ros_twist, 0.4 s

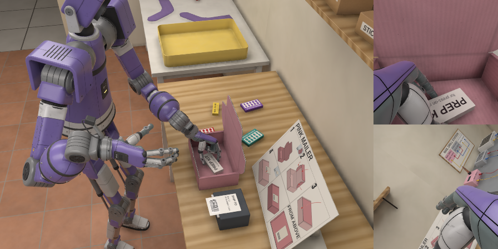R 402 -348 1274, 59 80 -10, 80 -60 -7, 96, tips 15 -12 123, 21 106 124, 4 106 125, -13 107 122. L 478 14 818, 31 -47 -83, -84 -54 0, 32, tips 15 -13 124, 15 -75 126, 6 -45 63, -10 -42 57. Base. Camera 667 -1017 1985, -20 71 -68, 96 26 -1

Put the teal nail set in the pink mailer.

right_twist: {linear: {x: 0.000, y: 0.000, z: 0.000}, angular: {x: 0.00, y: 0.00, z: 0.00}}
right_gripper: {position: 0.096}
right_thumb: {thumb_x: 0.000, thumb_y: 0.000, thumb_z: 0.000}
right_index: {index_x: 0.000, index_y: 0.000, index_z: 0.000}
right_middle: {middle_x: 0.000, middle_y: 0.000, middle_z: 0.000}
right_ring: {ring_x: 0.000, ring_y: 0.000, ring_z: 0.000}
left_twist: {linear: {x: -0.023, y: 0.042, z: 0.112}, angular: {x: 0.00, y: 0.00, z: 0.00}}
left_gripper: {position: 0.058}
left_thumb: {thumb_x: 0.000, thumb_y: 0.041, thumb_z: 0.000}
left_index: {index_x: 0.000, index_y: -0.053, index_z: 0.000}
left_middle: {middle_x: 0.000, middle_y: 0.001, middle_z: 0.021}
left_ring: {ring_x: 0.000, ring_y: 0.004, ring_z: 0.017}
cmd_vel: {linear: {x: 0.000, y: 0.000}, angular: {z: 0.000}}
